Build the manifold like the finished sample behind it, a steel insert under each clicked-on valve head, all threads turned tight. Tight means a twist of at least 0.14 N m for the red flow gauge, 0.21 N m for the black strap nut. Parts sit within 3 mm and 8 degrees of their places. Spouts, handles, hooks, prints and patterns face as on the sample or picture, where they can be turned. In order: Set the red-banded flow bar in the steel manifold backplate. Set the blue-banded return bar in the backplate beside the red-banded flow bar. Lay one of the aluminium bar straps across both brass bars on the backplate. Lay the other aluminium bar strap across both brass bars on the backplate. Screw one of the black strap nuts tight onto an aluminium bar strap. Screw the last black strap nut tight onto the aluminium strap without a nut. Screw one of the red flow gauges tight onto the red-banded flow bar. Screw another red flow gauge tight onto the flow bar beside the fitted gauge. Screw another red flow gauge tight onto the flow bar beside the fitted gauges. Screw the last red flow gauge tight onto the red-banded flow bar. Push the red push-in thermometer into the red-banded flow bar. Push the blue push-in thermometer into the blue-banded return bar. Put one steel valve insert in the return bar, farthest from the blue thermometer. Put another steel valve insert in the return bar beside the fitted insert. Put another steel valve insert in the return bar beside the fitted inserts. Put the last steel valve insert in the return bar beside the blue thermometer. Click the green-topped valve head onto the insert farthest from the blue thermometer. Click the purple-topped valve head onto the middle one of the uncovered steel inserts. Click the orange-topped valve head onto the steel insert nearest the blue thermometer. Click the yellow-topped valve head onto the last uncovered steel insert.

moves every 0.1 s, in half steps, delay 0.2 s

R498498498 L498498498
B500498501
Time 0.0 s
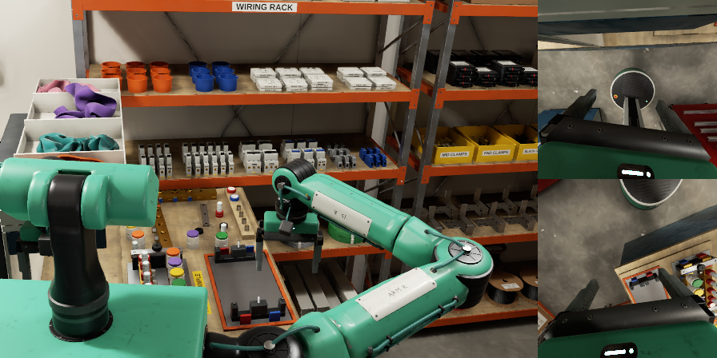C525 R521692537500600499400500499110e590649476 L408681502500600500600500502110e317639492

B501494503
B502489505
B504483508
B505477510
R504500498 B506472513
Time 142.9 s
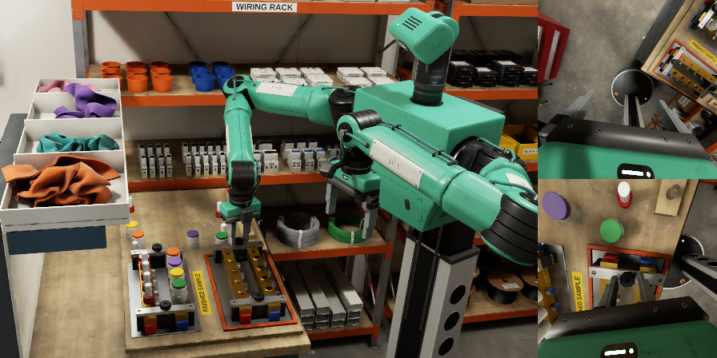C525 R491740643500600500575500566034e487654730 L551664542500600500444500583110e609621471

R502498500500394500500
R502498500500394500500e495490495
R502498500500392500500
R502498500502394502500
R502498500502396502500
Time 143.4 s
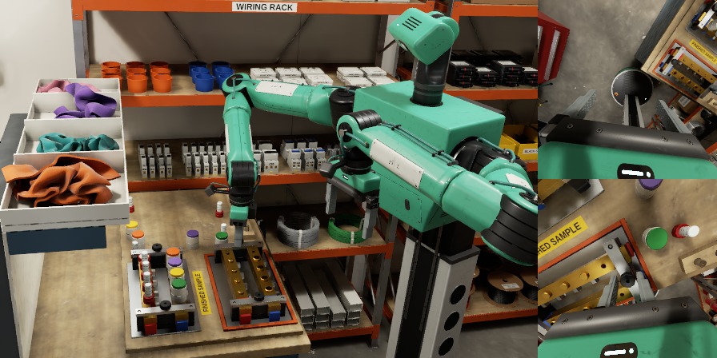C525 R491740643500600500496500600034e487654730 L551664542500600500444500583110e609622471

R502498498500392500500e495492495
R502498498500392500500
R502498500500394500500
R504498501502394500500
R504498501502394500500e493492493
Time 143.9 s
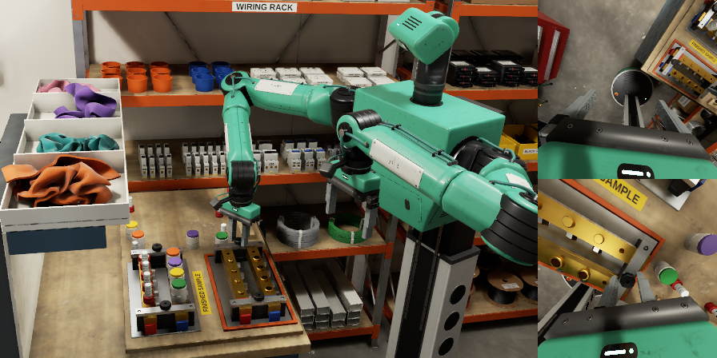C525 R491740643500600500415499553034e486652729 L551664542500600500444500583110e609621471

R502498500500394500500
R502498500500394500500
R502500500500396500500e495494493
R502498500500394500500
R502498500500392502500
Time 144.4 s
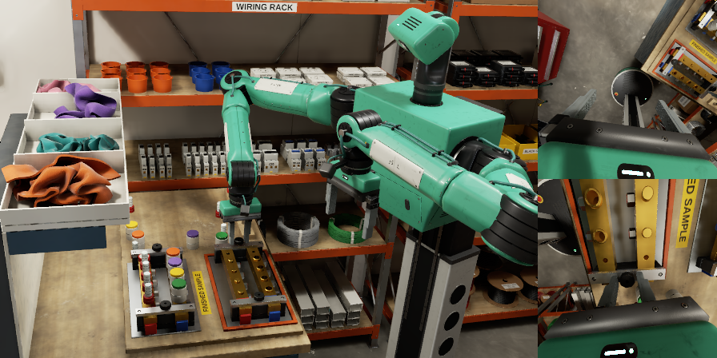C525 R491740643500600501409500459034e485651728 L551664542500600500444500583110e609621471

R504498501500394502500e495488493
R504498501502394500500
R502498498502394500500
R502500500502396500500
R502498500500402500500
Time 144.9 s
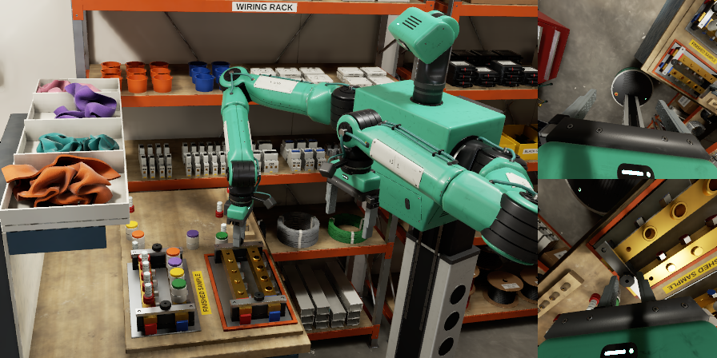C525 R491740643500600501484501401034e484648727 L551664542500600500444500583110e609621471

R502498500500438500500
hold
hold
R502498500500500500466
hold
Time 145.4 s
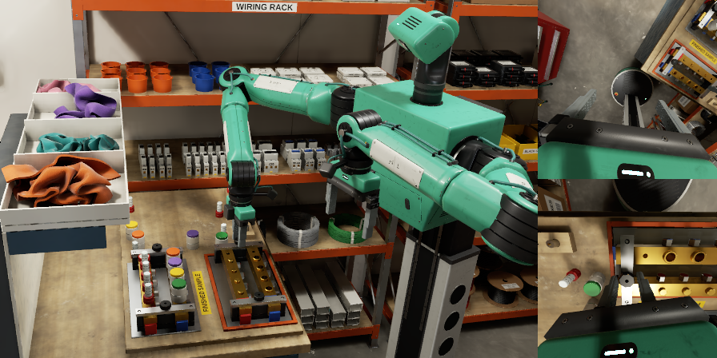C525 R491740643500600501540501408034e484648727 L551664542500600500444500583110e609621471

hold
hold
R502498498500508500500
R502498498500544500500
R502498498500582500500e498502500
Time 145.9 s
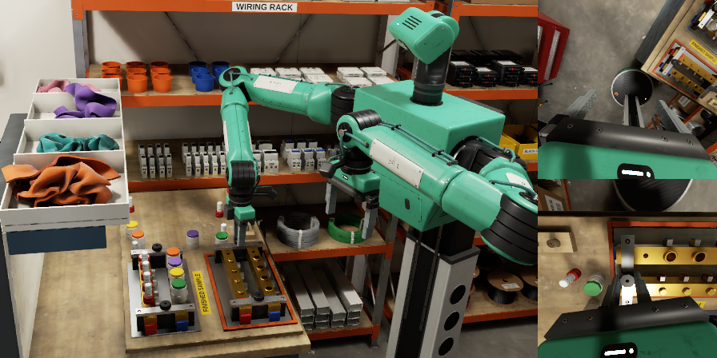C525 R491740643500600501538501408025e484648727 L551664542500600500444500583110e609621471

R502498498498602500500
R502498498498606500500
R502498498498608500500e500504498
R502498498498606500500
R503498496498606500500
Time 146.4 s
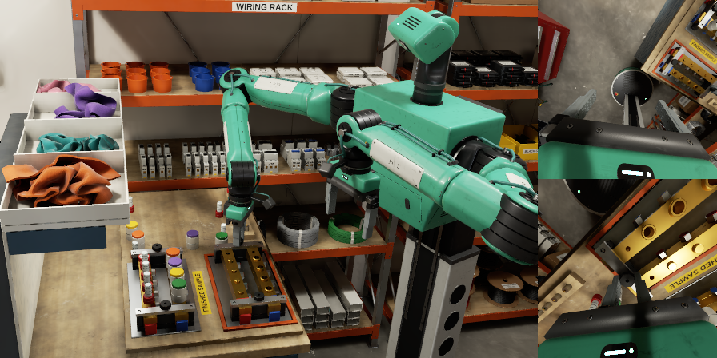C525 R491740643500600501453501412025e485649728 L551664542500600500444500583110e609621471

R503498496498606502500
R503498496498606502500
R503498496498606502500e500504500
R503498496498606502500
R503498496498606502500
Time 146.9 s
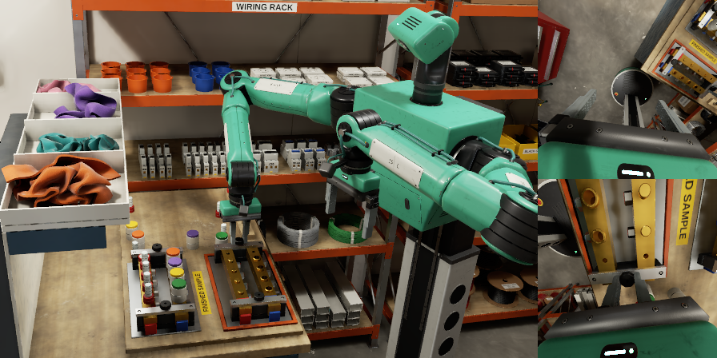C525 R491740643500600501401500490025e485651728 L551664542500600500444500583110e609621471

R501498496498606502500
R501498496498606502500e500504500
R501498496498606502500
R501498496498606502500
R501498496498608502500
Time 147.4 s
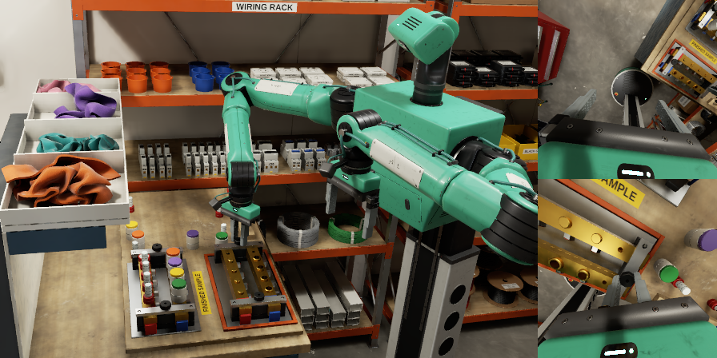C525 R491740643501600501429500570025e486652729 L551664542500600500444500583110e609622471

R500498498498606502500e502502502
R500498498500604502500
R500498498500608502500
R500498498500608502500
R500498498500606502500e500506500
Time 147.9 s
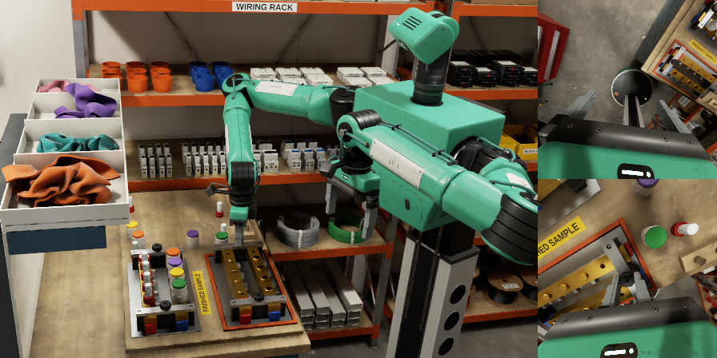C525 R491740643501600501528499596025e487654730 L551664542500600500444500583110e609621471

R500498498500604502500
R500498498500598502500
R500498498500564502500
hold
R500498498500504502500
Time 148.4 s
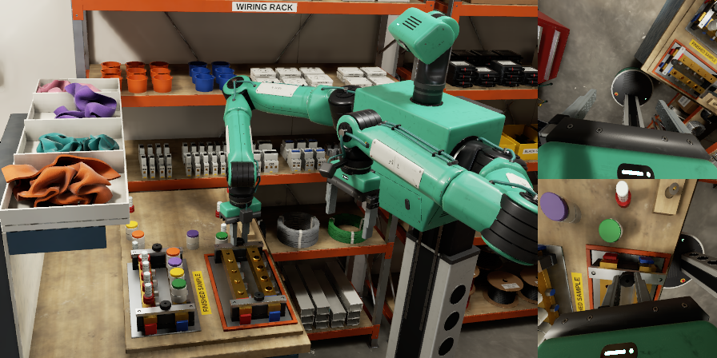C525 R491740643500600501590500544025e487656730 L551664542500600500444500583110e609621471

hold
R500498498500500502510
R500498498500498502509
R502498500
hold
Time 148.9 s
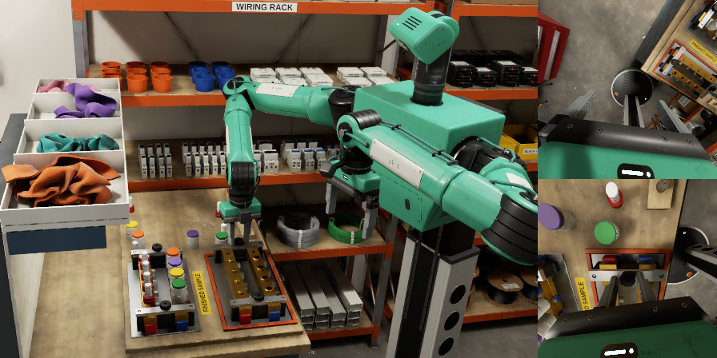C525 R491740642500600500592500540034e487656730 L551664542500600500444500583110e609621471

R504498503500494500500
R504498501500456500500e495492495
R502498500500416500500
R502498498502398500500
R502498500502396502500
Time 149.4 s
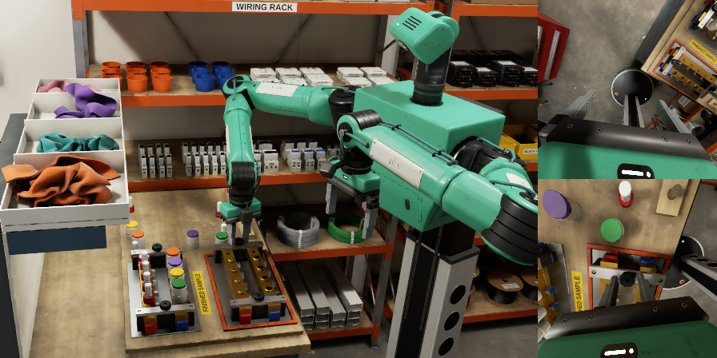C525 R491740643500600500575500566034e487655730 L551664542500600500444500583110e609621471

R502498500500394502500e496492497
R502498500500394500500
R502498500502394500500
R502498500502396500500
R502498500500394500500e495490495
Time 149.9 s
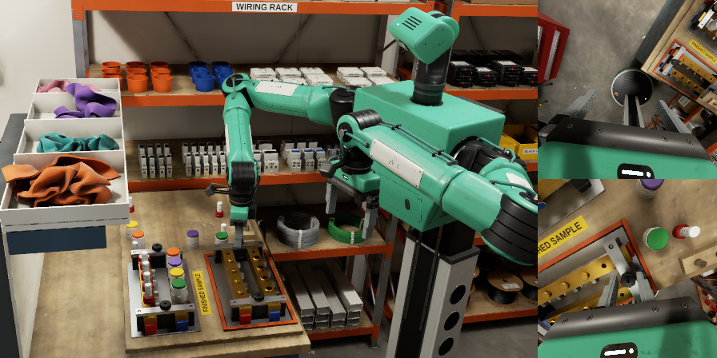C525 R491740643500600501487499599034e486654729 L551664542500600500444500583110e609621471

R502498500500394500500
R502498500500394502500
R504498501500392502500
R502498500500394500500e495492493
R502498500502396500500
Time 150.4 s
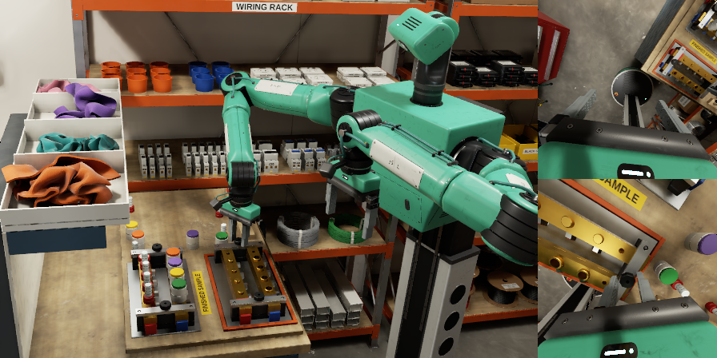C525 R491740643499600501415499552034e486652729 L551664542500600500444500583110e609622471

R502498498502394500500
R504498501500392500500
R502496500500394500500e496490497
R502496500500394500500
R502498500500394500500
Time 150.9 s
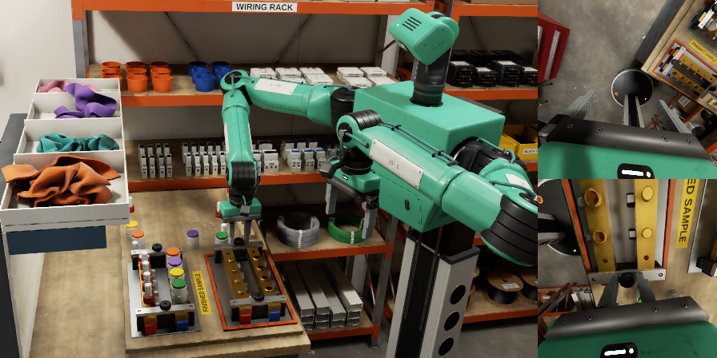C525 R491740643500600500409500459034e485651728 L551664542500600500444500583110e609622471

R502500500500394500500
R502498500502394502500e493490493
R502498498502394502500
R502498498500394500500
R504498501500400500500
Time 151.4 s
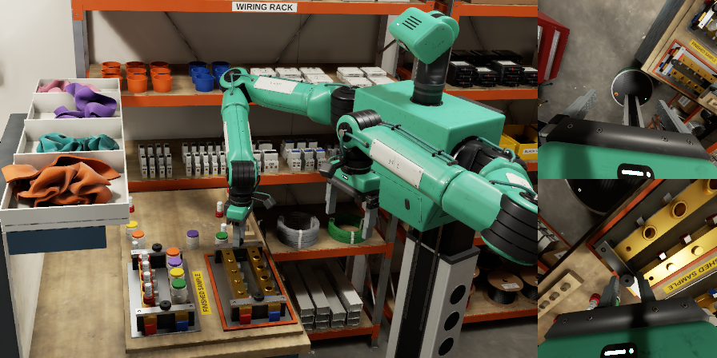C525 R491740643499600501493500400034e484648727 L551664542500600500444500583110e609621471

R504498503500436500500
Re495492493
R502498500
R500498498500500500466
hold
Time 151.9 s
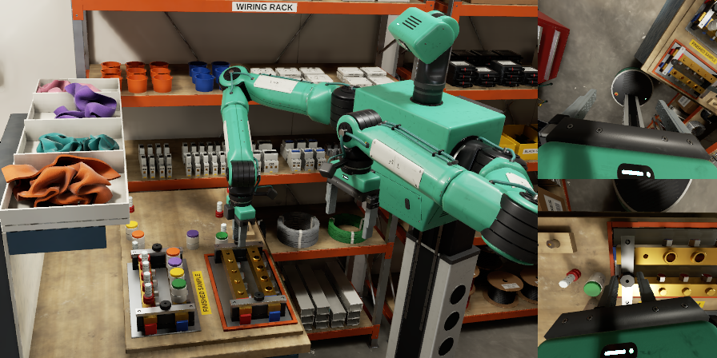C525 R491740643500600500540500408034e484647727 L551664542500600500444500583110e609621471

hold
hold
R504498499500508500500
R504498499500544500500
R504498499500582500500
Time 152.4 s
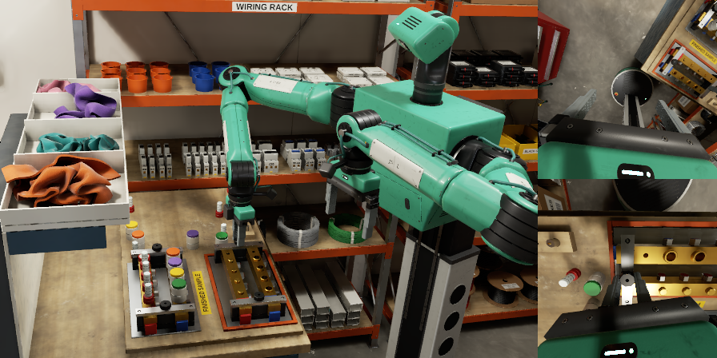C525 R491740643500600501538500408025e484647727 L551664542500600500444500583110e609621471

R504498499500602500500
R504498499500606500500
R504498499500606500500e498504498
R505498497498606500500
R505498497498606500500
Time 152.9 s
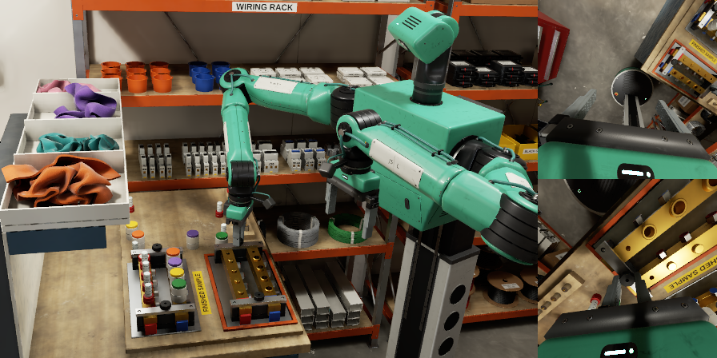C525 R491740643500600501454501411025e485649728 L551664542500600500444500583110e609621471

R505498497498608500500
R503498496498608500500e499504496
R503498496498606500500
R503498496498608502500
R503498496498606502500
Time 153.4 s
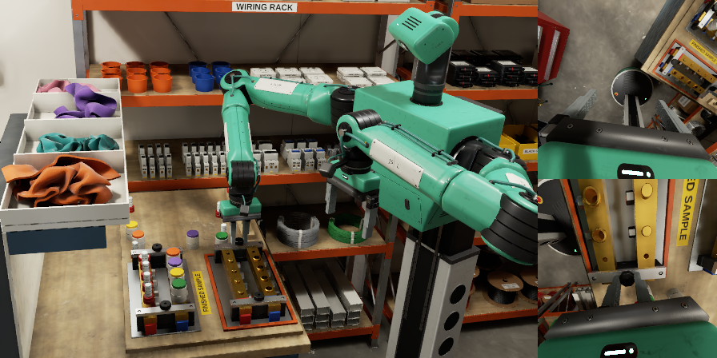C525 R491740643500600501402500479025e485650728 L551664542500600500444500583110e609621471

R501498496498606502500
R501498496498606502500e499502496
R501498496498606502500
R501498496498606502500
R499498496498608502500
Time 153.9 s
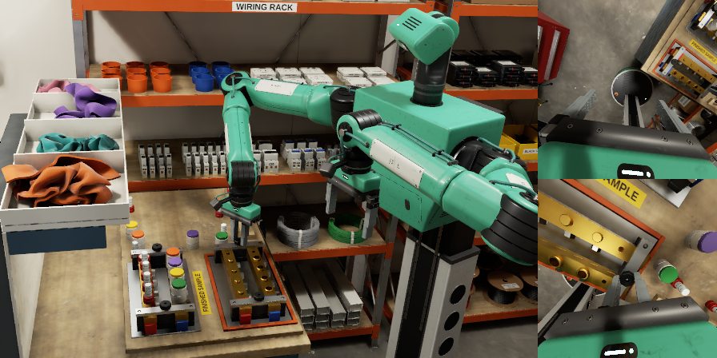C525 R492740643500600501434499575025e486652729 L551664542500600500444500583110e609621471

R499498496498608502500
R498498498498608502500e500502498
R498498498498608502500
R498498498498608502500
R498498498498600500500
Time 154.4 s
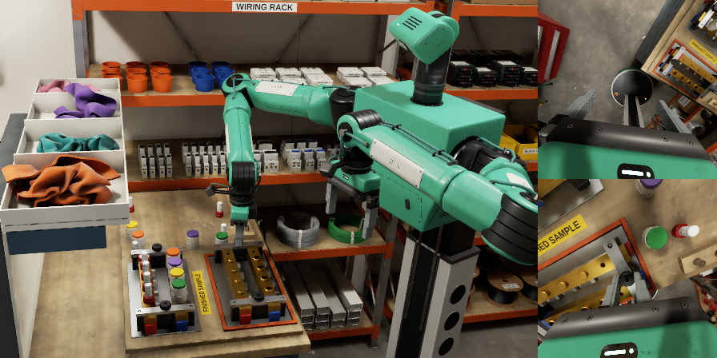C525 R492740643500600501516499599025e486654729 L551664542500600500444500583110e609621471

R500498498500566500500
R500498500500528502500
hold
hold
R500498500500506502510
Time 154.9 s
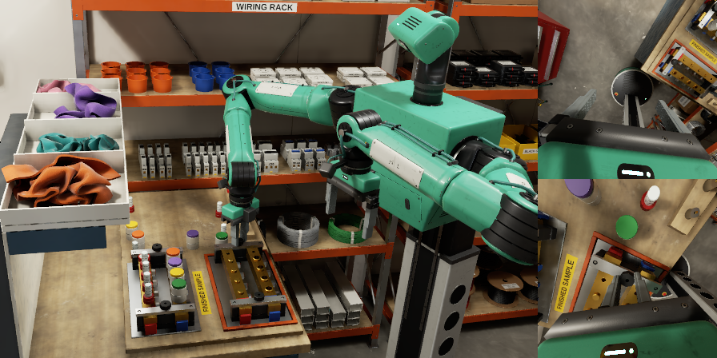C525 R492740643500600501566499576025e487655730 L551664542500600500444500583110e609621471

R500498500500504502509
hold
hold
R502498498500502500500
hold
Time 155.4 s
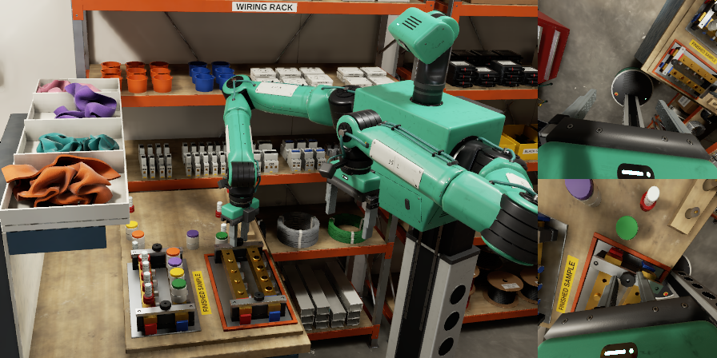C525 R491740643499600501567500575034e487655730 L551664542500600500444500583110e609621471

hold
hold
R504498501500454500500
R504498501500408500500e495492493
R502498500500392500500
R502496500500396500500
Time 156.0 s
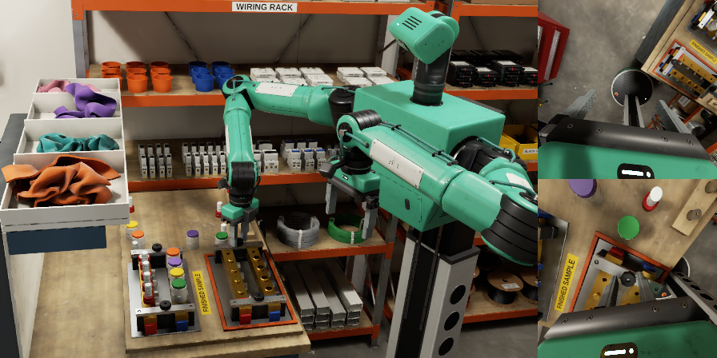C525 R491740643500600501549499587034e487654730 L551664542500600500444500583110e609621471

R501482504500434500500
R499464508500470502508
R495458521500482502500
R488462537500476500500
R480476550500470500500
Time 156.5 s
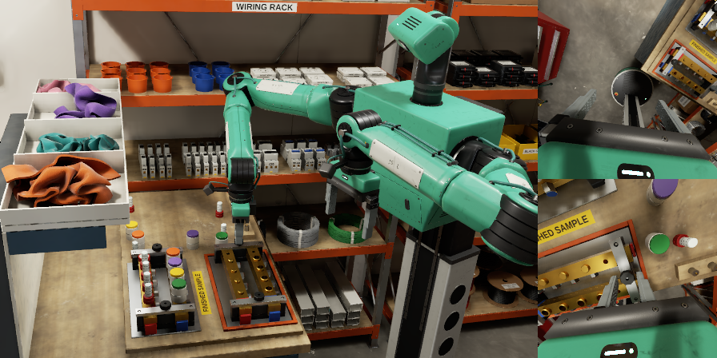C525 R491737643500600500490500599041e488652731 L551664542500600500444500583110e609621471

R480492554500466500500
R480502554500464500500
R479506556500464500500
R479510556502464500500
R479514556502464500500
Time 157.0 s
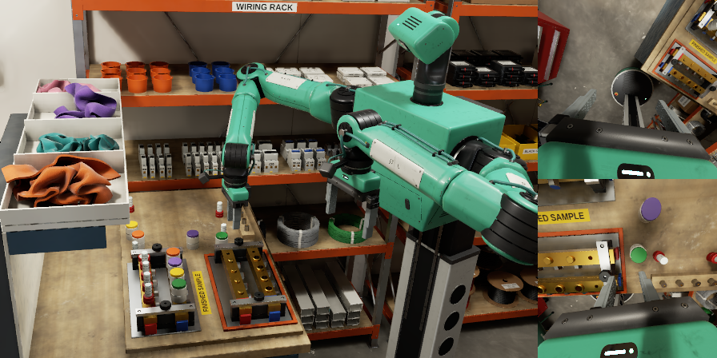C525 R485732657500600500459500591042e501647745 L551664542500600500444500583110e609621471

R480514552500464502500
R480514550500466502500
R486516538500474500500
R490516525500484500500
R497508510
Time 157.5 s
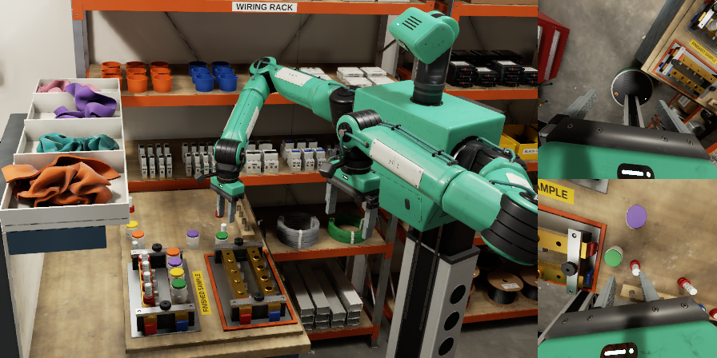C525 R479736671500600500433500574042e509644752 L551664542500600500444500583110e609621471

hold
hold
hold
R506518499502496500500
R506540499502494500500
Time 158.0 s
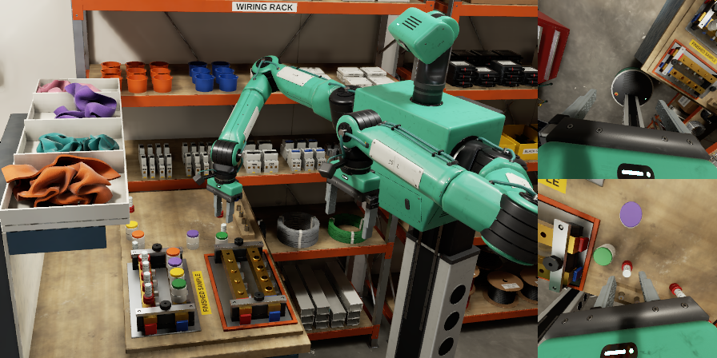C525 R478738674500600500429500571042e510644752 L551664542500600500444500583110e609621471

R504556499500496500500
R504562501
R504550501
R504532501
hold
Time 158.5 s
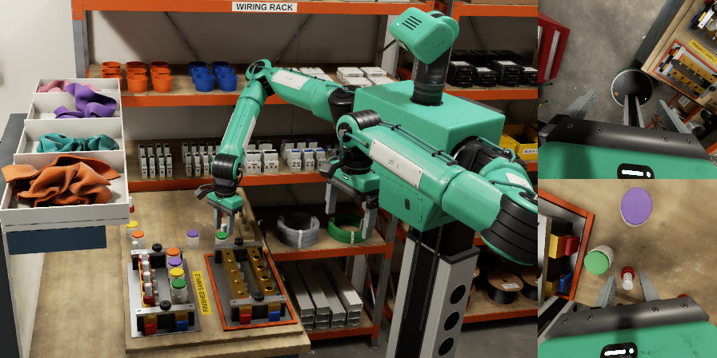C525 R479752674500600501427500569042e504647748 L551664542500600500444500583110e609621471

R502502500
hold
R502498500500498502460
R502498498500498500460
R504498499500500500464
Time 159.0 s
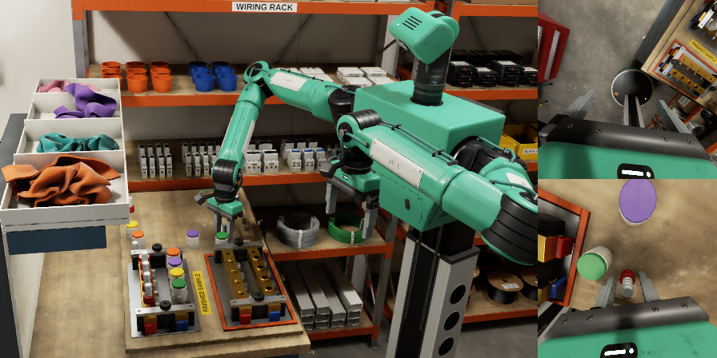C525 R479754674500600500427500568036e503648747 L551664542500600500444500583110e609621471

hold
R502498500
hold
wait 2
R502478500
R502454500
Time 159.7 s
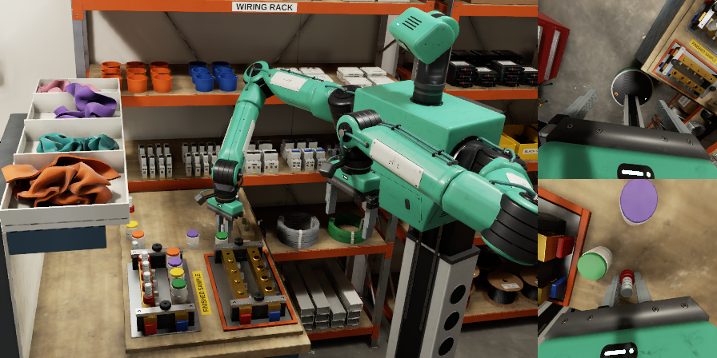C525 R479754674500600500427500568025e503648747 L551664542500600500444500583110e609621471

R505426497
R506410489500496500500
R509416465500484500500
R515438438502474500500
R516458418502468500500
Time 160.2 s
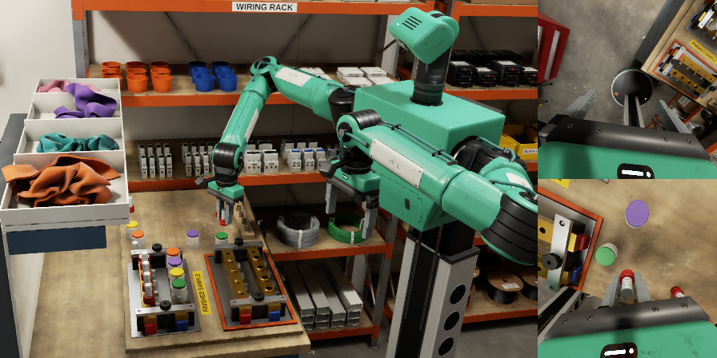C525 R479738672500600500425500567025e508644751 L551664542500600500444500583110e609621471

R518472410500464500500e430514443
R520484408500462500500
R520488410500464500500
R522494408500462500500
R520496408500464500500
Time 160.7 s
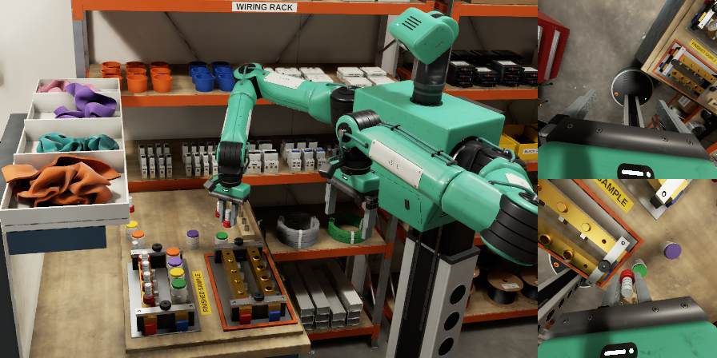C525 R484729647500600501407500537025e491648736 L551664542500600500444500583110e609621471

R520498406500462500500e435512405
R520500408498462500500e444508405
R518498410498464500500e452508406
R520498408500464500500e455508398
R520498408500462500500
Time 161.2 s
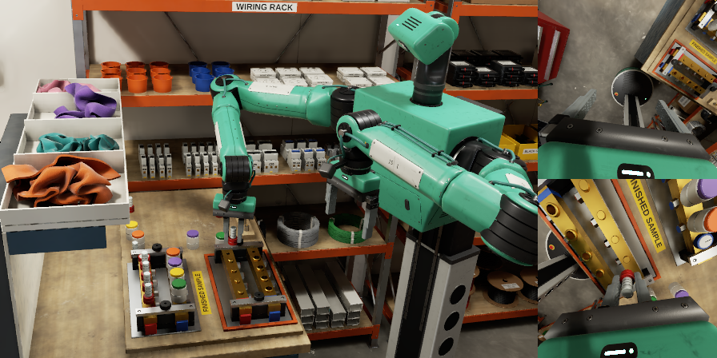C525 R488729625500600500400500506025e478651716 L551664542500600500444500583110e609621471

R520498410500462500500
R518498410498464502500
R518498410498464502500
R519502416500466500500
R517508426500470500500
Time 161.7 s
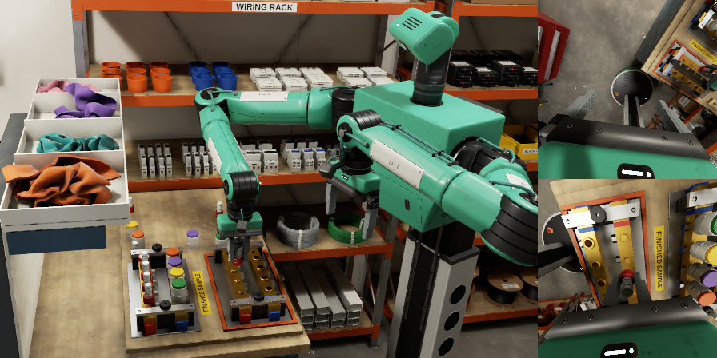C525 R492729600500600500404500472025e468653689 L551664542500600500444500583110e609621471

R511522453498480500500e498510445
R505528479498490500500
R501520496
hold
hold
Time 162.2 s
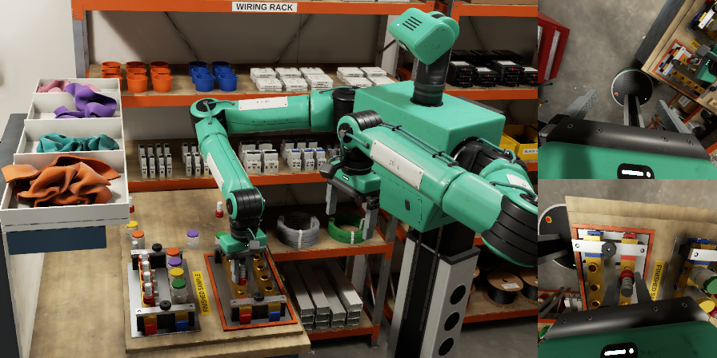C525 R495734586500600500411500454025e466656672 L551664542500600500444500583110e609621471

hold
hold
hold
hold
R501500504
hold
